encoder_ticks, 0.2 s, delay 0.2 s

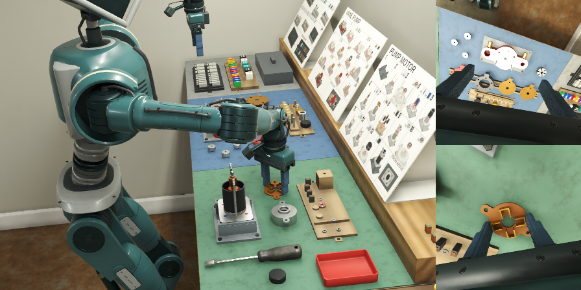R joints 89 30 -112 94 87 -67 31, 464 -122 17, 0 0 -100, -57 82 0, 57. L joints 0 116 18 120 -59 91 -146, 327 349 302, 0 0 -100, 0 100 0, 110. Torso joints 427. Base. Camera 153 -1460 845, 10 89 -45, 98 -15 -8
3061,2384,773,3119,3040,1282,2399,57,2046,3373,2251,3411,1381,3081,390,110,427,0,0,2048

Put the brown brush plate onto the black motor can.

3061,2384,773,3117,3041,1282,2397,51,2046,3373,2251,3411,1381,3081,390,110,427,0,0,2048
